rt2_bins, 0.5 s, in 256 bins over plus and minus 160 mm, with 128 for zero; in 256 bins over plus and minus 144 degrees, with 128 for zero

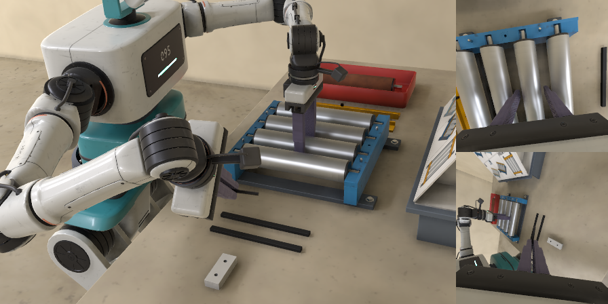R 400 -346 235, 0 71 -71, 0 -71 -71, 5. L 429 97 68, 0 0 -100, -12 -99 0, 63. Base. Camera 677 -1054 755, -31 80 -51, 95 32 -8

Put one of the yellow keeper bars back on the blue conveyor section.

0 128 128 128 128 128 128 254 128 134 167 128 128 128 162 128 128 128
